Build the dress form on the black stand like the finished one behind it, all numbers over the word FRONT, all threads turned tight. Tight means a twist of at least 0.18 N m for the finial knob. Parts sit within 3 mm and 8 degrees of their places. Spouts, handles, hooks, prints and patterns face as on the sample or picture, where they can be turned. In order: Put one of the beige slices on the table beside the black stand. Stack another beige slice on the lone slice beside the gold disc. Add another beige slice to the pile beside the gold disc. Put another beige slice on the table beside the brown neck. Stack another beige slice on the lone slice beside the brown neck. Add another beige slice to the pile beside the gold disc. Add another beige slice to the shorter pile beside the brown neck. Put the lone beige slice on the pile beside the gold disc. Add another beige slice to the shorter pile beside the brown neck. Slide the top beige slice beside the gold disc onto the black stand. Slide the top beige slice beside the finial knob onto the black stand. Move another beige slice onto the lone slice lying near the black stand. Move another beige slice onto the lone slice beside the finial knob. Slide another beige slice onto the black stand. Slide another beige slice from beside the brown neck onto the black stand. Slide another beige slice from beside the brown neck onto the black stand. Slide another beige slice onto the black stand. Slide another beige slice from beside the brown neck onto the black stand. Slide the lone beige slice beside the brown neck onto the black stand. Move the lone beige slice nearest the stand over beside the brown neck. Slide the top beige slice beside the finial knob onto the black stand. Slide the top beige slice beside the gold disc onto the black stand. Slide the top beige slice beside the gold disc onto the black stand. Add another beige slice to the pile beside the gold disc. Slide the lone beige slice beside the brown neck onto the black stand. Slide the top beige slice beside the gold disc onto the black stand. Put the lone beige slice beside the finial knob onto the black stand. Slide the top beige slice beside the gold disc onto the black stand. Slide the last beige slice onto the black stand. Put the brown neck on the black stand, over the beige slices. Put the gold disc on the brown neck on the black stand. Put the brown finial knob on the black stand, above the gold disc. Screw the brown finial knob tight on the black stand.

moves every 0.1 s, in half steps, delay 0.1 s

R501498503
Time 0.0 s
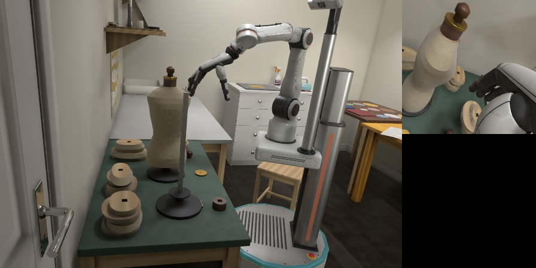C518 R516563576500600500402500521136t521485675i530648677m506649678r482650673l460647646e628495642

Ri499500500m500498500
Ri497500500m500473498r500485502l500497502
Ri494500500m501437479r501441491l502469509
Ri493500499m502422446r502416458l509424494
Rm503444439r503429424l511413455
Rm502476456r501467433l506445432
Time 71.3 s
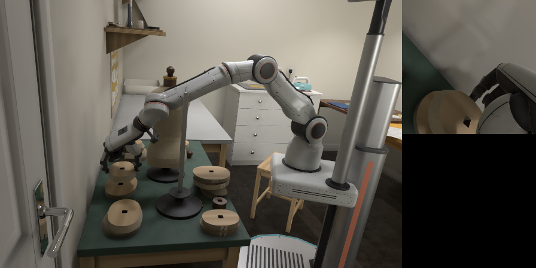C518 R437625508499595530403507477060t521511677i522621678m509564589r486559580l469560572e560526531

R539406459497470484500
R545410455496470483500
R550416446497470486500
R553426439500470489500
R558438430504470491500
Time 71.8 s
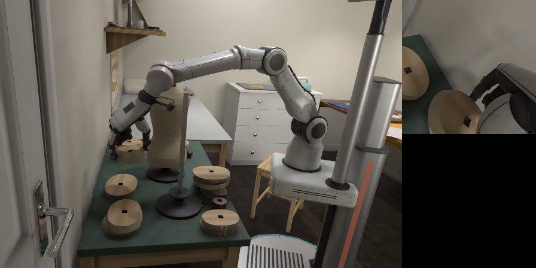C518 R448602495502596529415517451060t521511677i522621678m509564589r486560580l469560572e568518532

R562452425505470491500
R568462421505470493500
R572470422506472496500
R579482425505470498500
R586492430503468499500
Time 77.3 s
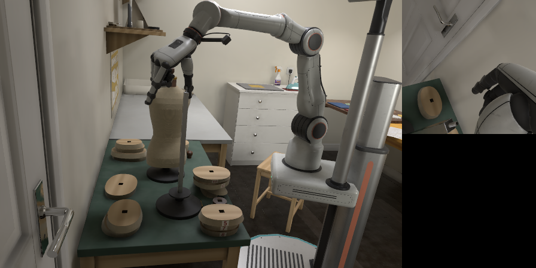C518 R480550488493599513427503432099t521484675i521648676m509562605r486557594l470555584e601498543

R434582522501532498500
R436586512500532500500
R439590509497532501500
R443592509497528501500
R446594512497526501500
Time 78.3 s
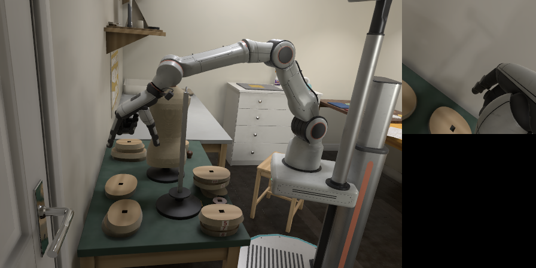C518 R447599500503600509401504483099t521485675i521648676m509562605r486557594l470555584e575511536

R469596537493522506500
R469598537493522506500
R471598536493520506500
R474598535496518505500
R481584527496514505500
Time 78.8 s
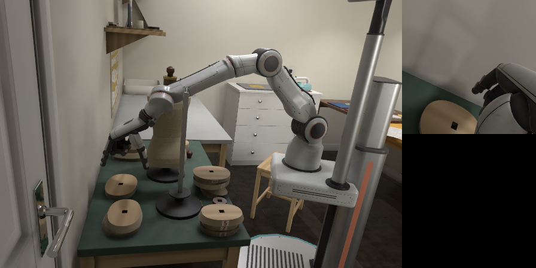C518 R438625509501600502400501504099t521485675i521648676m509562605r486557594l470555584e564520536

R487566517496508505500
R496546509499504504500
R500530504
R504514501
R504504501
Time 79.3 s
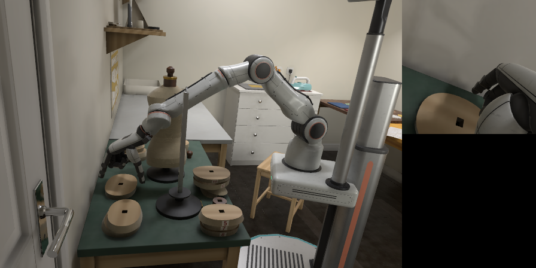C518 R435639512499600500400499510099t521484675i521648676m509562605r486557594l470555584e558526536

hold
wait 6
R502500501t500502501i500497501
R502510501t500512502i500488502
R502520501t500518502i500482502
R502524501
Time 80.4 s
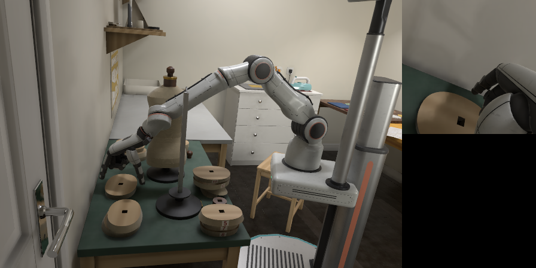C518 R435640512499600500400499510094t521488676i521644677m509562605r486557594l470555584e558527536

R502522501t500510500i500489500
R503518503t500505501i500494501
R503518503m500500498r500501498l500500499
Rt501508502m500500497r500501497l500501498
R504504501t501508501i500491501m500500496r500501496l500501497
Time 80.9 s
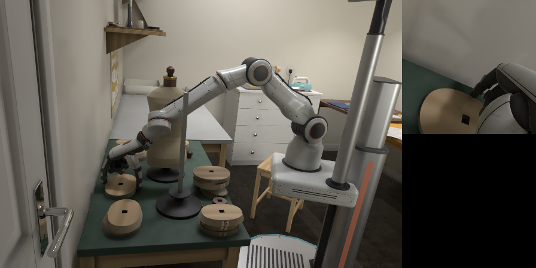C518 R435645512499600500400499509080t521497677i521634678m509562605r486557593l470555584e556529536

Rt501510501i500490501m500500497
Rt501510501i501489501m500500497r500500497l501500498
Rt501512501i501488501
hold
Rt500514502i500486502m500500498r500501499l500500499
hold
Rt500516502i501484502r500501498l500501498
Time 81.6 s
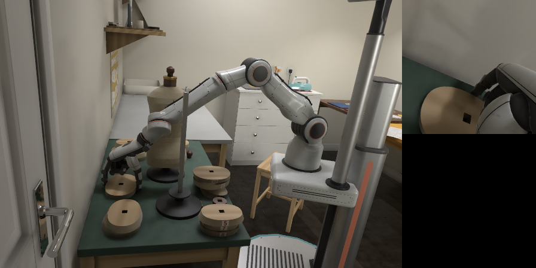C518 R435646512499600500400499510079t522498677i521634678m509562599r486558588l470556580e556529536

Rt500517501i501483501m500500499
Rt500518501i501481501
hold
Rt500520501i501480501m500500499r499500499
Rt500521501i501479501l500500499
Rt500522501i501478501m500500498
Rt500523501i501477501r500501499
Rt500525501i501476501r500501499l501500499
Rt500526501i501475501
R502496501i501473501m500501499r500500499
R502480501t500528501i501472501r500500499l500500499
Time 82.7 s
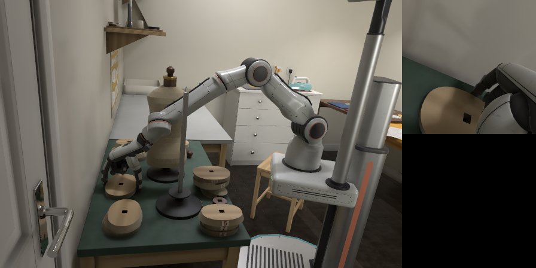C518 R435646512499600500400499510078t521499677i521633678m509562595r486559585l470557577e556529536

R504458501501498498500
R515428499504488495500t501530501i502470501m500500499r500501498
R527412497509476493500
R535414498512470492500t501532501i502468501m500500498l501501499
R538426501510466491500t501533500i501467500
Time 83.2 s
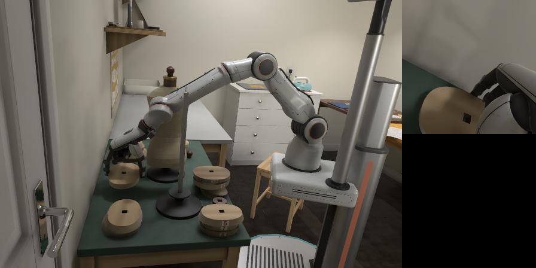C518 R439631512502600505400502498078t521499677i522633678m509563594r486560583l469557576e561523537

R538434508510464491500t501534500i501466500r500500499l501501499
R541438511508464490500t501535500i501465500
R548444509508464490500t502536500i502463500m500500499l500500499
R555450508505464491500
R563458502505464493500t501538500i502461500r499501499
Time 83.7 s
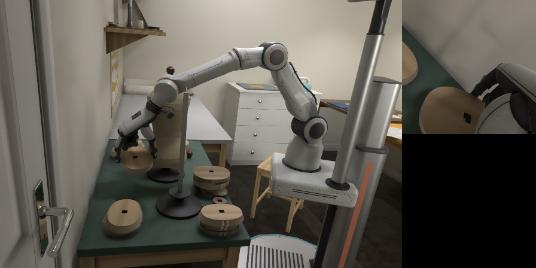C518 R450615514505599516406510466077t521499677i521633678m509563592r486560582l469558574e570514541

R574468498502462494500
R583476495500462496500t501540499i502459499m500501499r500501498l500501499
R589484497500462496500
R592490498498464495500t502542499i503457498m500501498
R594494501496464494500t502543499i503456498l501500499
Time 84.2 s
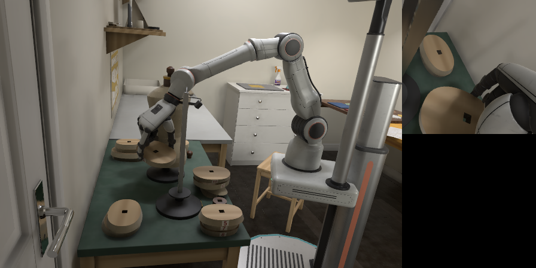C518 R467609514502598519422513439078t522499677i521633678m509564591r486561581l469559573e584504545

R593496507496462494500
R593498509494462493500
R592500511494464493500
R589502512494464493500
R589506514491464495500
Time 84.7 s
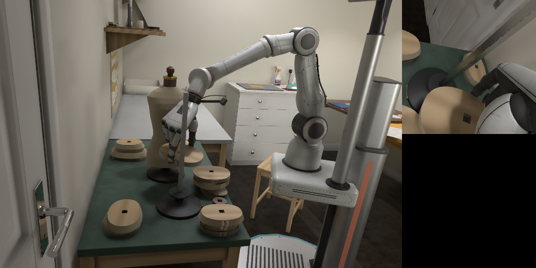C518 R494609515497599515451512414078t522499677i522633678m509564589r486561580l469559573e599498549

R585510517491464495500
R580514521489464494500
R573518523490464492500
R566522525488464491500
R559528524488466491500
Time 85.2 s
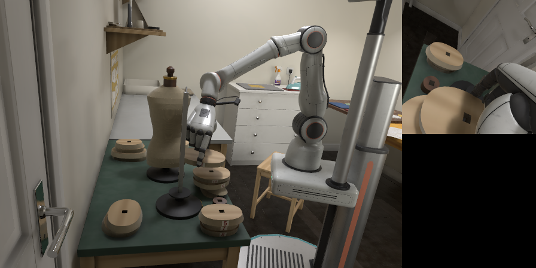C518 R513612519496600506479505402078t522499677i522633678m509564589r486561580l469559573e608496552

R544538521490472492500
R530546516494480493500
R515544510498490495500
R507534505
R504522501
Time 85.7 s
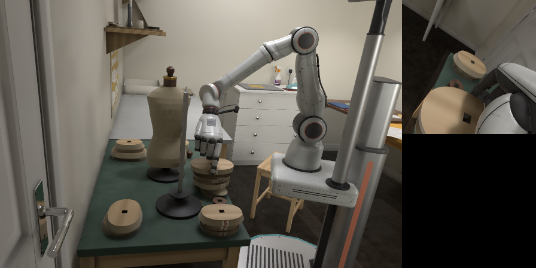C518 R523623523500600498502498400078t522499677i522633678m509564589r486561580l469559573e601498553

R504510501
R502504501
R502500501
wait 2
Rt501522501i501478501
R502500501499500497500t500499500i500499500
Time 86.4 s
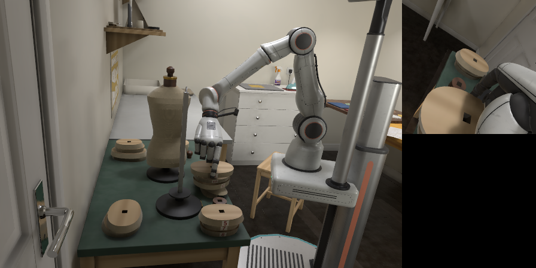C518 R523625523500600498501498400078t522499677i522633678m509564589r486561580l469559573e599498553

R502500501500500496500i500501500
R499498502t500499500i500501500
R499498502501500498500t500499500i500501500
R499494502501500498500t500498500i500502500
R500476500501500498500t500493500i500508500m500498506r500499502l501498503
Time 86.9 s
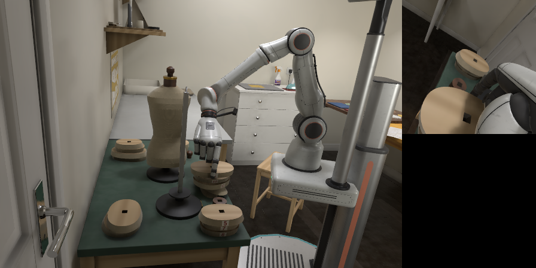C518 R523625523503600498501498400082t522496677i522636678m509564589r486561580l469559573e597499553

R498454499501502498500t500493500m500499508r500497509l501496505
R488432493506512502500t500496500m500500508l501498507
R471422485509522504500m499500509r500499504l500499504
R454426481512528502500m499499507r500500503l500500503
R439440481515532501500m500499506r500500503l500500502
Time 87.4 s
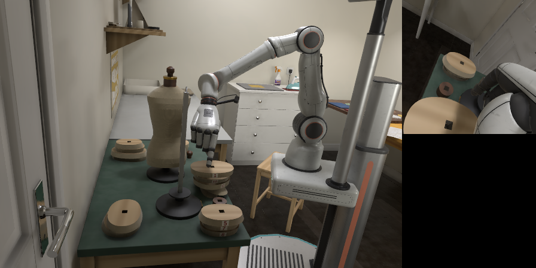C518 R518610521502600503490503401092t522490677i521644678m509563601r486558588l469556579e605496552

R423446482513534500500l500500502
R414446478511532500500r500500503l501500502
R411448469511530500500r500500503l501500502
R416450458512530502500l501500503
R422452447512532502500
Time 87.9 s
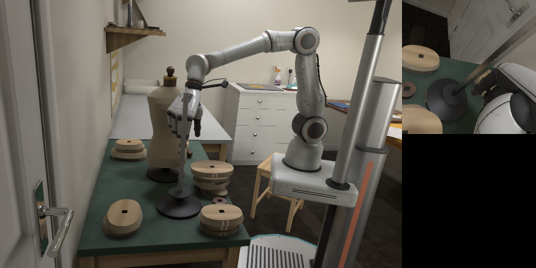C518 R499597516506599513464514408092t522490677i521644678m509562605r486558592l470556582e600498550

R428456437511530504500
R432460430511530504500
R434464424511530506500
R438474419510530508500
R442488414510532508500
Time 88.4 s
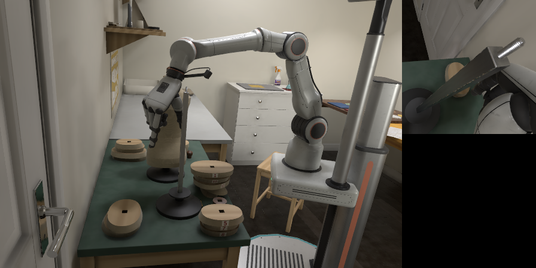C518 R477585497511597522437524426092t522490677i521644678m509562605r486558594l470556584e587503542

R450508411511532511500
R458530414511530515500
R465548416513530518500
R469564422510530519500
R470576433508526518500
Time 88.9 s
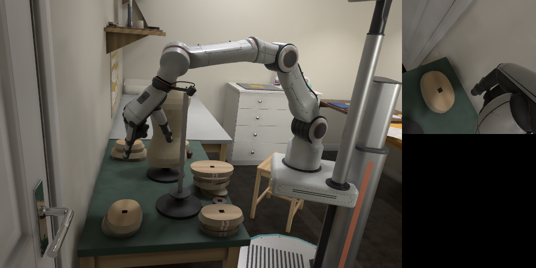C518 R465591474509595530416523452092t522490677i521644678m509562605r486558594l470556584e575514527

R470584444506526517500
R467592456504524518500
R468596465502522518500
R469598474500522517500
R472598479498520516500
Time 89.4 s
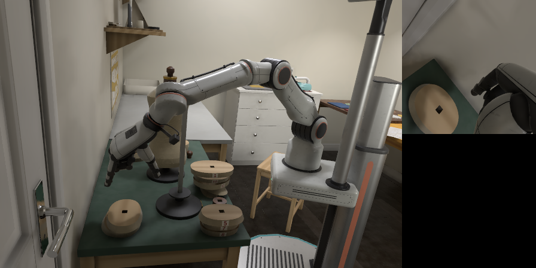C518 R455614461503595532404512475092t522490677i521644678m509562605r486558594l470556584e568527513

R479586488498514512500
R487570495499508508500
R494546500500504506500
R500530500
R502514501
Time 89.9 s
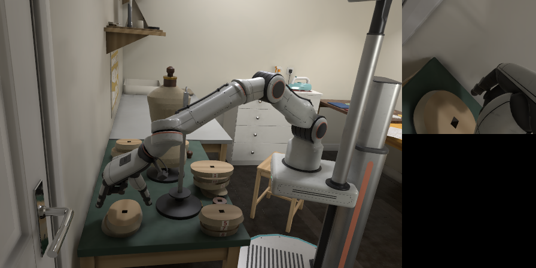C518 R450632458499595531401504485092t522490677i521644678m509562605r486558594l470556584e563538507

hold
hold
hold
hold
R503510503500502500500t500503500i500498500
R506522502t500508500i500492500
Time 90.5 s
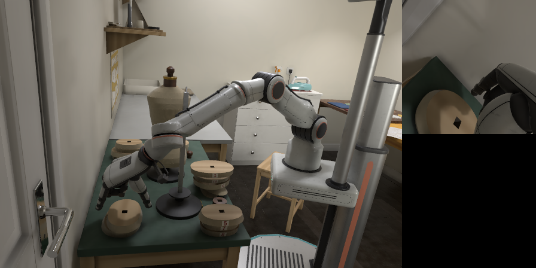C518 R450634457498595531401504484092t522490677i521644678m509562605r486558594l470556584e562539507

R506526502500502500500t500512500i500488500
R504520501t500511500i500489500
R502514501t500511500i500488500
R502510501t500511500i500488500
Rt500506500i500501500
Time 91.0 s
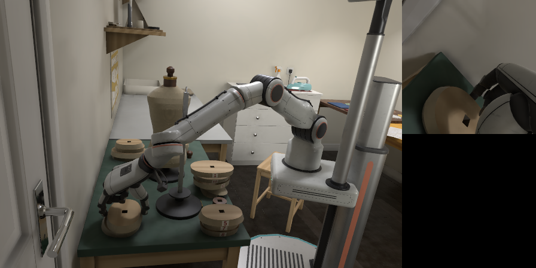C518 R450640458499595531401504486069t521505677i521628678m509562605r486558594l470556584e561541506

Rt501514501i501487501m500500498r500500498l500500499
Rt502530499i502470499m500499495r500500496l500500496
Rt502542496i503455496l501500496
Rm500500495r499500496l501501496
Rt503543495i504456495m500500495r499500496l501501496
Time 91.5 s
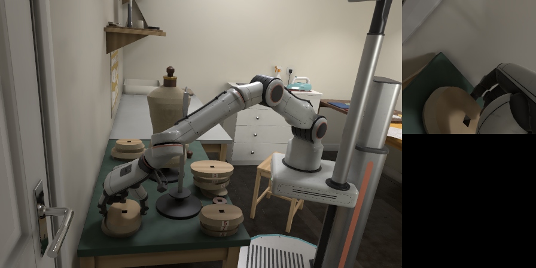C518 R450640457499595531401504486066t521507677i521626678m509561600r486558590l470556581e561541505

Rr500500496
Rm500500496r500501496l500501497
Rm500500496r500501496l500501497
hold
Rm500501496r500501496l500501497
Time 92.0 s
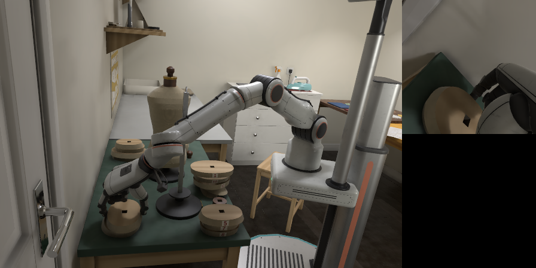C518 R450640457499595531401504486066t521507677i522626678m509562594r486558584l470558576e561541505

R503498503
R503482503
R507464503500504500500m500502498r499502498l500501499
R523448502498516499500
R540448502498528499500
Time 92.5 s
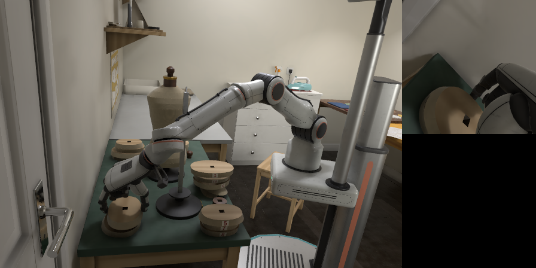C518 R452636458500595531401504489066t521507677i522626678m509564589r486560580l469559573e562539506

R548460503498536499500
R552476504499538497500
R552482504499538497500
R552482504499538497500
R554482505499538497500
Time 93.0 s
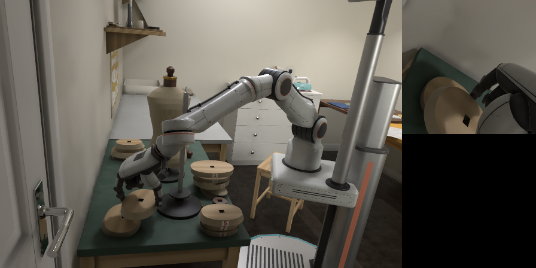C518 R465628458510596526402504521067t521507677i522626678m509564589r485560580l469560572e567535504

R553484507501538498500
R553486507501538498500t504543495i502456495r500501499
R554488505500538496500
R553488507500538496500
R555490508499540497500
